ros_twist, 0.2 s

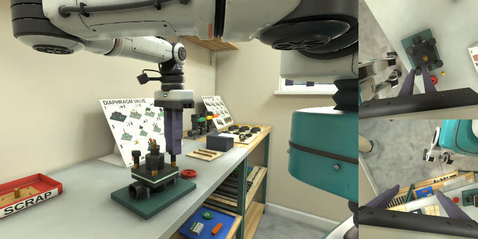R 322 -280 1149, 0 0 -100, 0 100 0, 128. L 404 199 955, 0 -1 -100, 99 11 0, 24. Base. Camera -71 461 1113, 85 -51 -13, -51 -86 0

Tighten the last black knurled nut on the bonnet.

right_twist: {linear: {x: 0.000, y: 0.000, z: 0.000}, angular: {x: 0.00, y: 0.00, z: 0.00}}
right_gripper: {position: 0.128}
left_twist: {linear: {x: -0.002, y: 0.000, z: -0.001}, angular: {x: 0.01, y: -0.01, z: -2.21}}
left_gripper: {position: 0.015}
cmd_vel: {linear: {x: 0.000, y: 0.000}, angular: {z: 0.00}}
